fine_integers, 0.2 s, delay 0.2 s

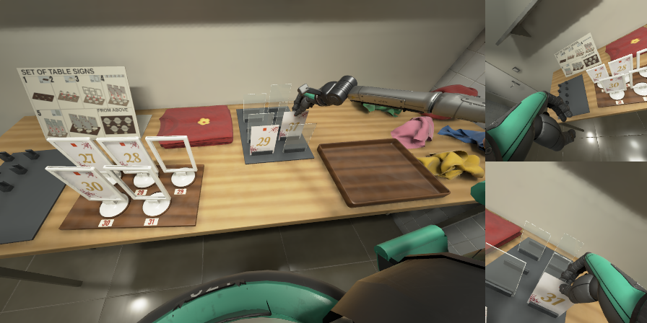R 604 -409 155, 23 13 -96, 96 -21 20, 0, tips 15 43 124, 23 53 126, 6 54 125, -10 40 65, -21 39 59. L 243 472 452, -2 0 -100, -98 -21 2, 22, tips 15 -28 124, 24 -65 125, 6 -65 125, -10 -40 66, -21 -39 60. Base. Head -17 48. Camera 88 -23 560, 62 -19 -76, -29 -96 1
60409,-40877,15486,23743,19416,4141,0,1479,4269,12409,2321,5298,12553,570,5350,12486,-978,4000,6497,-2124,3880,5875,24292,47200,45208,24311,-19724,-218,2182,1470,-2840,12447,2402,-6537,12530,630,-6507,12529,-996,-4012,6595,-2127,-3912,5953,0,0,0,-2923,8381

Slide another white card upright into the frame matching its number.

60428,-40875,15734,23739,19415,4145,0,2232,8527,9642,1721,2898,11253,470,3350,11086,-975,3997,6079,-2006,3980,5474,24302,47210,45205,24312,-19723,-218,2209,1479,-2823,12450,2420,-6555,12554,619,-6507,12524,-1009,-4067,6540,-2113,-3922,5964,-3,-20,0,-2920,8380
